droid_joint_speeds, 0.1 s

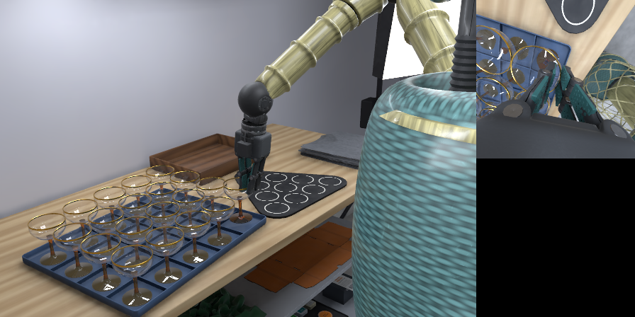R joints 137 30 42 126 -71 -52 -24, 594 -94 134, 10 1 -99, -98 -15 -10, 11. Torso joints 565. Camera -215 770 631, 66 -67 -34, -72 -69 -3

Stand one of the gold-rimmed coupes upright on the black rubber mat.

[0.24, 0.14, 0.19, -0.12, 0.38, -0.36, -0.30, 1.00, 0.001]
